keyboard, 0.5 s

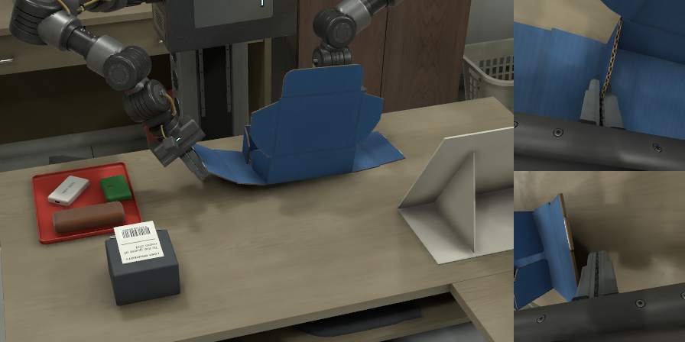R -127 1007 1519, 51 86 -1, -78 46 -43, 2. L 187 1023 1635, 9 88 -47, -92 -11 -38, 3. Base. Camera 1045, 0 55 83, 100 0 0

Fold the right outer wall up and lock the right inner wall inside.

R> d53 r46 s1 k10 q2 l9 z58 L> a2 s1 i2 l5
